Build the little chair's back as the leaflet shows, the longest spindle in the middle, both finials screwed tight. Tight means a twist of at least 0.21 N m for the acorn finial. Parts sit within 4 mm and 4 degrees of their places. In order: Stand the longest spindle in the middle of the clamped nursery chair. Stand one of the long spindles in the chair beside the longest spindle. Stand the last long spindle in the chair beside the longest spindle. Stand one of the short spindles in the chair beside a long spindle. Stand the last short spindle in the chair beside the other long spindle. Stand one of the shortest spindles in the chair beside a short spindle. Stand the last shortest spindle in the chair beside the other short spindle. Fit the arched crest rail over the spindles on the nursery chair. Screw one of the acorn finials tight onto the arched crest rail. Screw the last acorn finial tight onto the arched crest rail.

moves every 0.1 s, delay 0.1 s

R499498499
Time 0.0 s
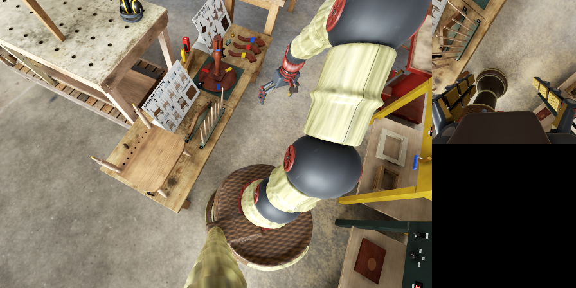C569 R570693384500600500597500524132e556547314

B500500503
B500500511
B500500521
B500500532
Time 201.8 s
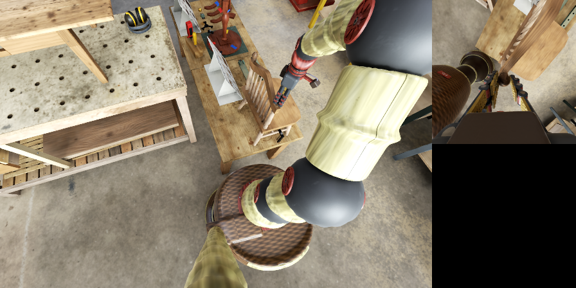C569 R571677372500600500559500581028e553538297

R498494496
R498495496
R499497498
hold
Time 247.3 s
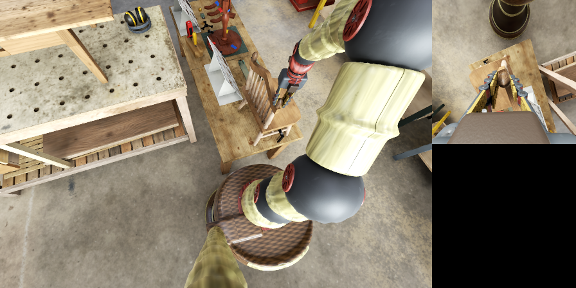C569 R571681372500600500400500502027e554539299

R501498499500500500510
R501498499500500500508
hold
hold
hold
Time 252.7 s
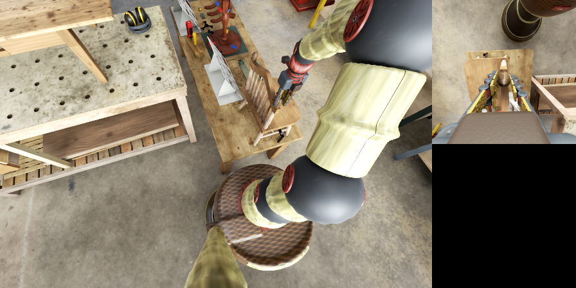C569 R571680372500600500405500469028e553538298

hold
hold
R501498499500506500500
R501498499500510500500
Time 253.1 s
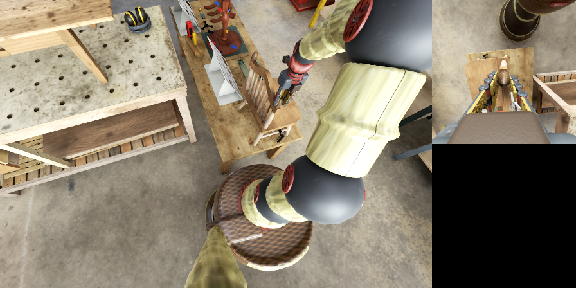C569 R571680372500600500403500474028e553538298

R501498499500507500500
hold
hold
R501498499500506500500
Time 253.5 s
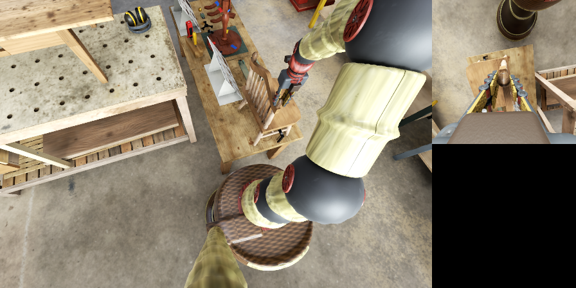C569 R571680372500600500402500482027e553538298

R501498499500510500500
R501498499500507500500
hold
R501498498
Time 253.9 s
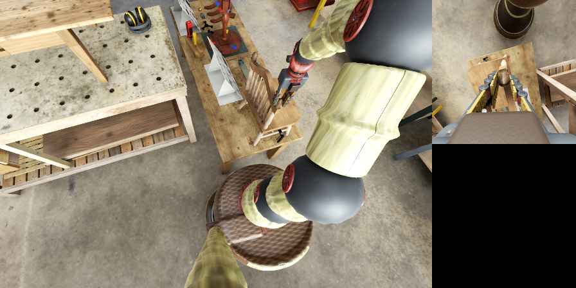C569 R571680372500600500400500490027e553538298

hold
R501498498500501500500
R501498498500505500500
R501498498500509500500
R501498498500507500500
hold
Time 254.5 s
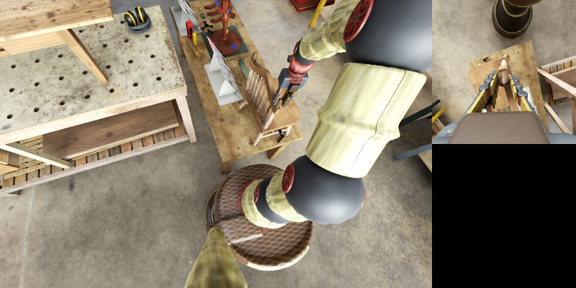C569 R571680372500600500400500496028e553538298

hold
R501499498500501500512
hold
hold
hold
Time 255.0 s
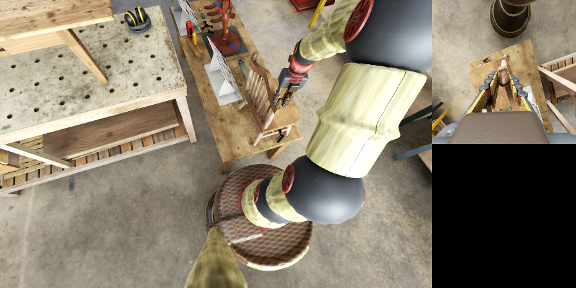C569 R571680372500600500400500499028e553538298

hold
hold
hold
R499498499
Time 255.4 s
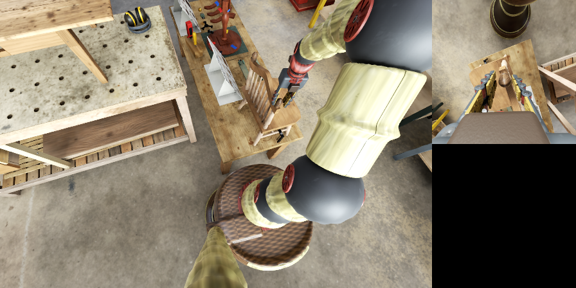C569 R571680372500600500400500500040e553538299

R499494499
R500489499
R500478499
R500465498
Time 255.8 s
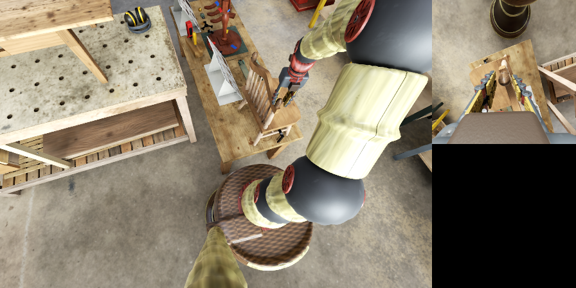C569 R571678372500600500400500500040e553538297

R498458492
R495459482
R491468469
R488478458
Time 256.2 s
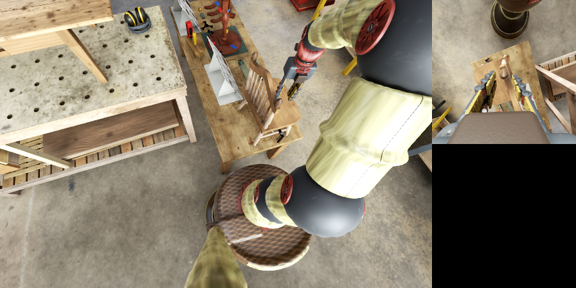C569 R570663368500600501400500500040e550532285

R487487451499500500500
R488490453
R490493462
R493495474
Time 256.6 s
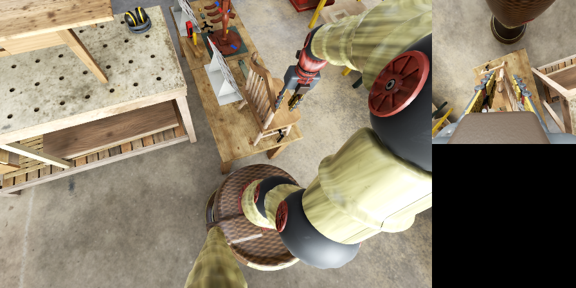C569 R566656350500600501400500500040e545529266

R497497486
hold
hold
R501499499
